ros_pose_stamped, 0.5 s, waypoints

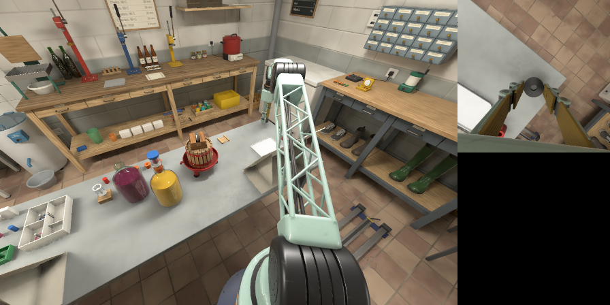R 902 -660 852, 1 -1 -100, 50 -87 1, 56. Camera 51 168 1588, 62 -36 -70, -50 -86 0
pose: {position: {x: 0.9017, y: -0.6604, z: 0.8518}, orientation: {x: 0.966, y: 0.258, z: 0.004, w: 0.004}}
gripper: {position: 0.0564}

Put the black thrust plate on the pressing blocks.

pose: {position: {x: 0.8669, y: -0.5103, z: 0.9693}, orientation: {x: 0.966, y: 0.258, z: 0.001, w: 0.002}}
gripper: {position: 0.0418}
